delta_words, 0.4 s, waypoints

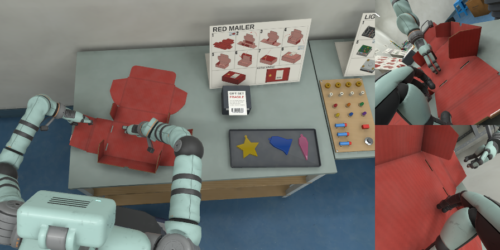R -213 1382 494, 3 98 21, -97 -2 22, 81, tips 13 -9 102, 18 86 105, 3 90 105. L -429 1332 514, 16 99 -1, -99 16 5, 29, tips 14 -11 91, 13 -68 91, 5 -37 62. Base. Camera 1395, 1 93 36, 100 -1 0

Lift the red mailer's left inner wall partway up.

R right 2 down 9 near 1 tipright 1 close 11t502503501i502488502m500500500 L left 35 down 33 away 8 tipaway 0 close 1t499500500i500500500m500500500 B500500500
